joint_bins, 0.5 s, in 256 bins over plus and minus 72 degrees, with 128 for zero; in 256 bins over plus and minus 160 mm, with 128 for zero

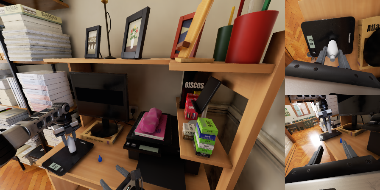R joints 53 9 -101 92 -46 -26 -77, 379 219 869, 41 90 -14, 91 -41 1, 62. L joints 64 54 -55 43 70 -88 50, 496 550 856, 0 1 -100, 91 -42 0, 35. Torso joints 401. Camera 130 24 1315, 91 24 -34, 25 -97 0

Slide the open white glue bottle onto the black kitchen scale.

128 128 128 128 128 128 128 143 126 126 128 125 128 131 127 69 128
